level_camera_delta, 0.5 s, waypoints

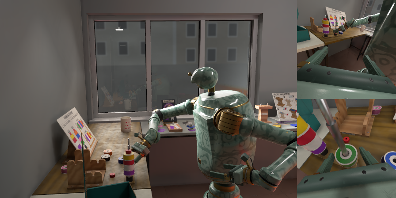R -123 541 1249, -69 55 -48, -57 0 82, 79. L 318 476 983, -68 15 71, 73 4 69, 110. Base. Camera 1419, 0 14 99, 100 2 0

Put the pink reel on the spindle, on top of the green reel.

R520482515500500500500 L500500500 B500500500
